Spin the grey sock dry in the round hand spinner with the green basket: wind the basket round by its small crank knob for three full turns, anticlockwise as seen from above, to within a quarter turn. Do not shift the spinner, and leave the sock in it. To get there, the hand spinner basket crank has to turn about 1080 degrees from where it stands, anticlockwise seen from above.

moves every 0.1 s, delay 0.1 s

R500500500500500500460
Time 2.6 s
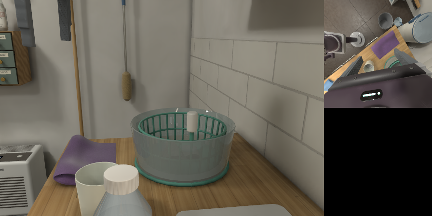C516 R441505399495599510529492595110e404449347

R506504502501499498460
R516509504503498496460
R528515506504496493460
R537520506505494490460
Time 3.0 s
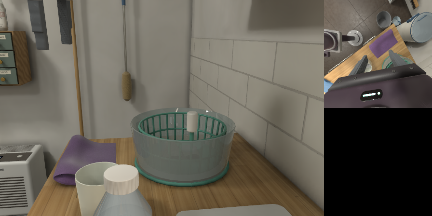C516 R445508401498599512526489596070e404449347

R543523505505492487460
R544522503505492486460
R543520500504492485460
R542519498503491484470
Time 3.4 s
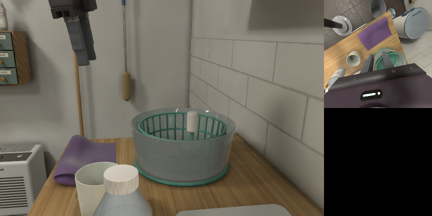C516 R463517403513597520513478597020e407450349

R541518496502490484500
R539517494501490484500
R537515493501489484500
R535514491500489484500
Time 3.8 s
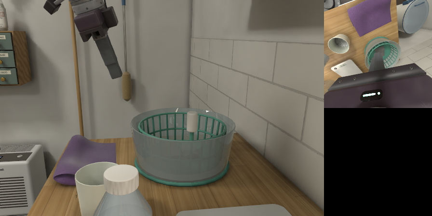C516 R480525401530592526493475597000e409450349

R532513490499489484500
R530512489499489484500
R528511489498488484500
R525510488497489485500
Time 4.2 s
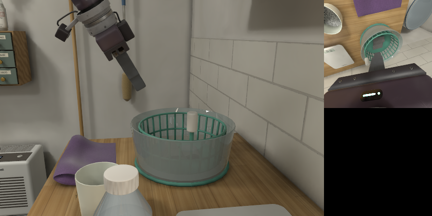C516 R493531397545584532472479594000e412451350

R522509488497489485500
R519507488497488484500
R515506489497489485500
R511505490497491488500
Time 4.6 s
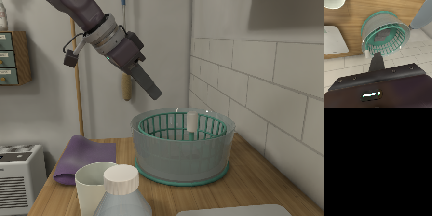C516 R502534393556574538453491588000e415451349

R508503493498493491500
R505502495499495494500
R502501497499497496500
hold
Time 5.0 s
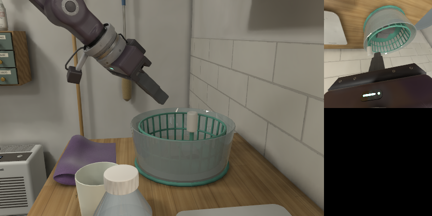C516 R505536390561568542444499583000e418452346

hold
hold
R504507497501501500500
R508514495
R511519494500502500500
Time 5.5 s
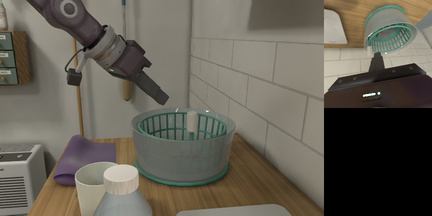C516 R505537390562567542444500583000e419452346

R515518494500502500500
R519513494500502499500
R522507495500502499500
R525502497501502499500
